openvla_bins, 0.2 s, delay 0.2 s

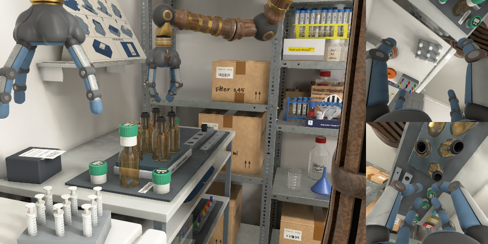R -72 -93 1244, -1 98 22, -82 -14 55, 39, tips 0 -30 179, 30 0 179, 0 30 179, -29 0 179. L -255 -42 674, -1 98 22, 50 -19 85, 195, tips 0 110 179, 110 0 179, 0 -110 179, -110 0 179. Base. Camera 398, 1 -98 -22

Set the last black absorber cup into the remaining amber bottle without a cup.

147 135 163 128 131 129 52 128 128 128 128 128 128 128 128 128 128 128 128 128 128 128 128 128 128 255 128 128 128 128 128 128 128 128 128 128 128 128 128 128 128
